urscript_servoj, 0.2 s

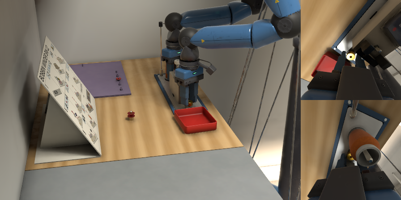R joints -41 10 76 0 -86 58, 389 57 860, 0 0 -100, -29 -96 0, 33. L joints 6 -31 113 0 -81 -23, 231 232 861, 0 0 -100, -29 -96 0, 33. Torso joints 832. Base. Camera -413 1462 1480, 50 -76 -41, -84 -54 -3
servoj([-0.7233, 0.1708, 1.3245, 0.0003, -1.4936, 1.0171]) # right
rq_move(166) # right
servoj([0.1107, -0.5497, 1.9739, 0.0016, -1.4224, -0.4000]) # left
rq_move(166) # left
set_torso([0.832])
set_base([0.000, 0.000, 0.0000])

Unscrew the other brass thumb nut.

servoj([-0.7236, 0.1703, 1.3278, -0.0005, -1.4965, 1.4409]) # right
rq_move(147) # right
servoj([0.1113, -0.5490, 1.9730, 0.0021, -1.4231, -0.8239]) # left
rq_move(147) # left
set_base([0.000, 0.000, 0.0002])
